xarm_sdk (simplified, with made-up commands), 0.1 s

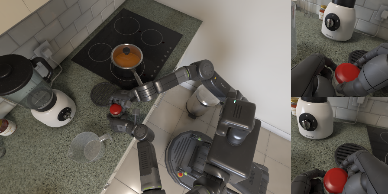R 674 146 53, 7 46 -88, 99 -14 0, 36, tips 15 12 125, 16 82 126, 6 45 63, -10 42 56, -22 41 51. L 666 158 21, 52 -55 -65, -73 -68 -1, 35, tips 15 -13 124, 15 -81 126, 6 -45 63, -10 -43 56, -22 -41 51. Camera 452 322 775, 16 -39 -91, -87 -50 6
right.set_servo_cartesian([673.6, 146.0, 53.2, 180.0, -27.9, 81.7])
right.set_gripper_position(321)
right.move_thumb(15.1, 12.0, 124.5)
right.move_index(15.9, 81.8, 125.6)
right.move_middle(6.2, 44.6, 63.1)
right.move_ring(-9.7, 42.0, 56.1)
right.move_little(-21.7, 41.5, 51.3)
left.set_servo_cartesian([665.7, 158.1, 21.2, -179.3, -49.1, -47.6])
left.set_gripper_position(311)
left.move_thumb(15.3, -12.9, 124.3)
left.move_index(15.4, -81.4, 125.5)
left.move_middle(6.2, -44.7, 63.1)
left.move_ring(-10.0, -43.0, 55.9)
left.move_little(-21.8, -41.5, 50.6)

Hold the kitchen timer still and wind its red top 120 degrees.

right.set_servo_cartesian([674.3, 146.1, 53.8, 180.0, -27.8, 81.2])
right.set_gripper_position(299)
right.move_thumb(14.7, 11.4, 124.5)
right.move_index(15.9, 82.3, 126.1)
right.move_middle(6.2, 45.3, 62.3)
right.move_ring(-10.6, 43.5, 55.5)
right.move_little(-21.1, 40.7, 52.0)
left.set_servo_cartesian([666.2, 158.2, 21.0, -179.3, -49.1, -47.4])
left.set_gripper_position(287)
left.move_thumb(15.8, -12.3, 124.3)
left.move_middle(6.1, -44.7, 63.0)
left.move_ring(-10.1, -43.3, 55.8)
left.move_little(-21.4, -41.5, 50.6)
